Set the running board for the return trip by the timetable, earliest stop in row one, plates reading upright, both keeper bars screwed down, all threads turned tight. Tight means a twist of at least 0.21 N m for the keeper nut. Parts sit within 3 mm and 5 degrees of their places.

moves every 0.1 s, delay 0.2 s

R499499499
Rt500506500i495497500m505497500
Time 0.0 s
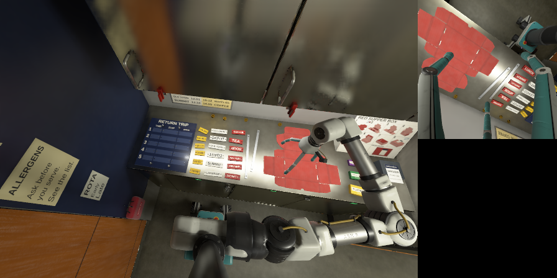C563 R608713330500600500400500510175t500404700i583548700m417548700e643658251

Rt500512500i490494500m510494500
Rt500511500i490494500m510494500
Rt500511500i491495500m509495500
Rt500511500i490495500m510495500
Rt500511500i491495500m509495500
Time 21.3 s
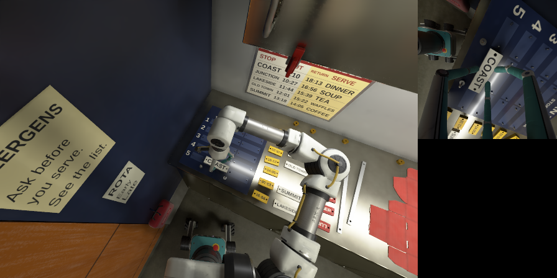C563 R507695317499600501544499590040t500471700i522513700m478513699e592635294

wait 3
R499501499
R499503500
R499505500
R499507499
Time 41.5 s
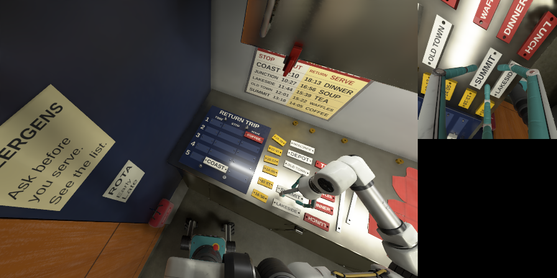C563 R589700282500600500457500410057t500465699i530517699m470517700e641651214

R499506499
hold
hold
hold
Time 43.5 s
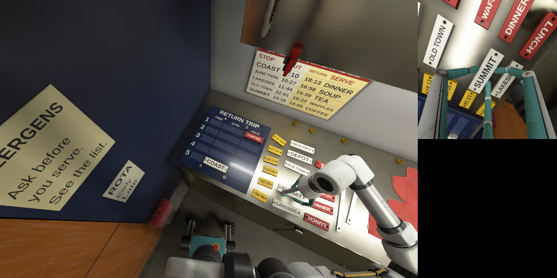C563 R587693285500600500457500410039t500471699i520514699m480514699e640650218

R456487557m503492498e483474572
R452495564e477476574
R450498565i498493498e472479572
R450499566
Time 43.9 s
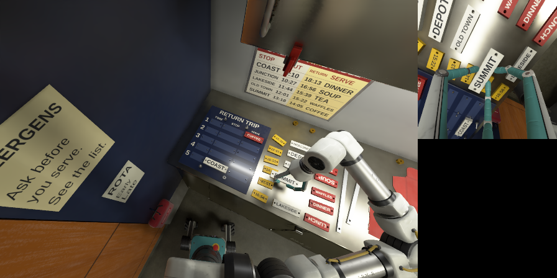C563 R575688300500600499457499410039t500471699i520514699m480513699e635641241

R450499566
R451499566
R451499565i499494499m502493499
R451499565
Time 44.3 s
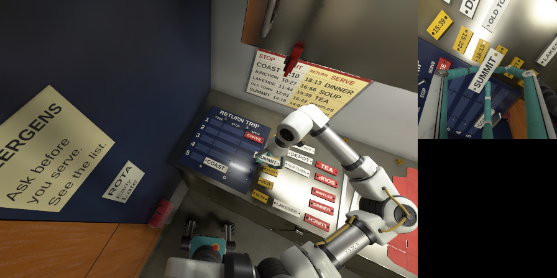C563 R557688326500600499457499410039t500471699i520513698m480513699e623635265

R450499565
R450499566
R452502564
R455506560501501500500
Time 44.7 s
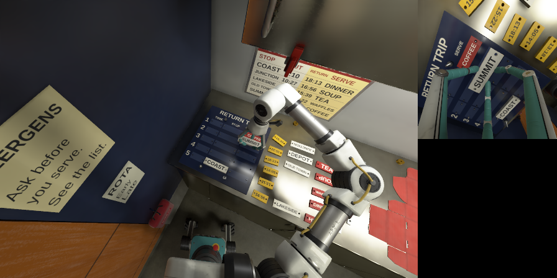C563 R543688345500600499457499410039t500471699i521513698m480513699e604633285

R464513548
R477520530
R489520514e488508508
R496512504
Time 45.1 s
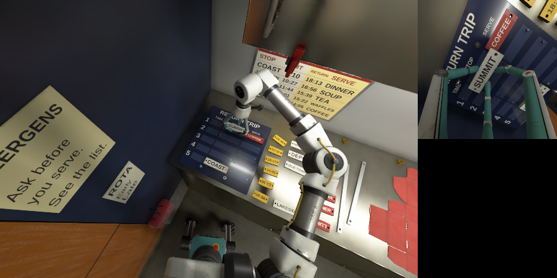C563 R530693363500600498456499410039t500471699i521513698m480513699e588634296

hold
R499500499
R499499499501500500500
R499499499
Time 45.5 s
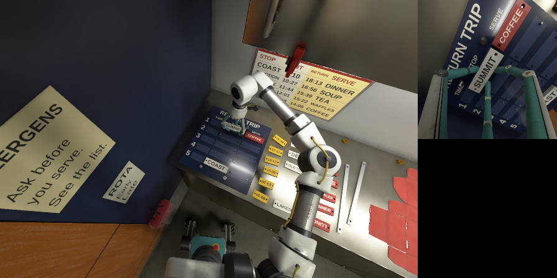C563 R529696364500600499456499410039t500471699i521513698m480513699e587635296

hold
R499499499
R500501499501500500500i499494500m501492499
R500504499503500500500
R500506499
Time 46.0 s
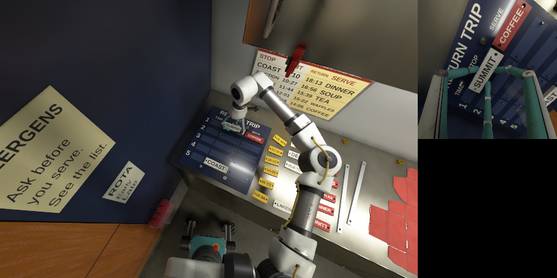C563 R529696364500600500456500410039t500471699i521513698m480513699e587635296

R499507499
R499508499
R499507499
R499504499
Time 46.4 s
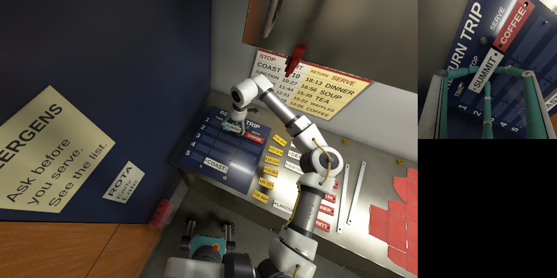C563 R530698364500600503456502410039t500470699i520513699m480513699e589636296

R499501499
hold
hold
hold
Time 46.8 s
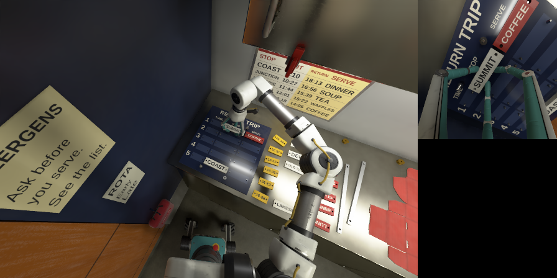C563 R530700364500600503456502410039t500470699i520513699m480513699e589637296

Rt500507498i499495499m501495499
Rt500502500i500498500m500498500
R499500499t500499500i501500500m499500500
R499498499500501499500t500499500i502501500m499501500
R499490499t500499500i502501500m498501500
R500480497500500500500t500498500i503501500m497501500
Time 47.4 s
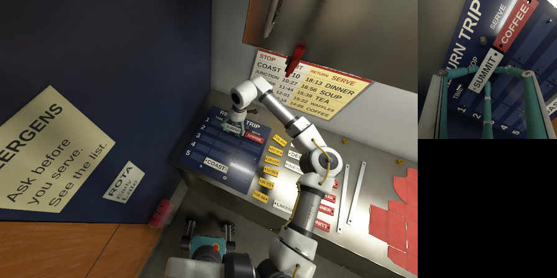C563 R530700364500600503456502410041t500468700i521513699m479513699e589637296

R507468488500499500500t500495500i507503500m493503500
R516463476t500496500i507503501m493503500
R528471460500499500500t500499500
R537483448499498500500t500501500
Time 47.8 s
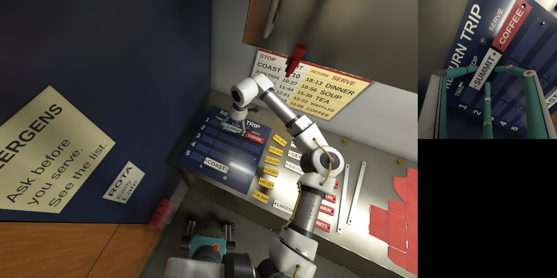C563 R531693362500600502456502410052t500465699i526516699m474516699e591633293

R543494440m499500500
R546498437498498500500i501500500
R545499436
R545498436498498500500e549509448
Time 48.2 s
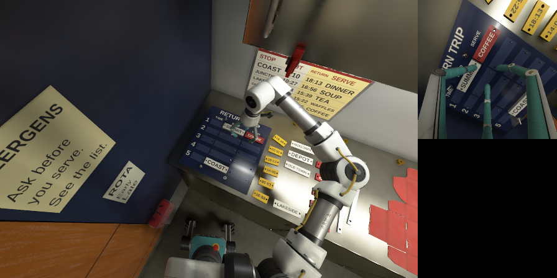C563 R544688345500600502458502409056t500465700i529517700m470517699e609633281

R544499436e546509444
R544500438498498500500e542511442
R541506442e537513442
R536513449498498499500
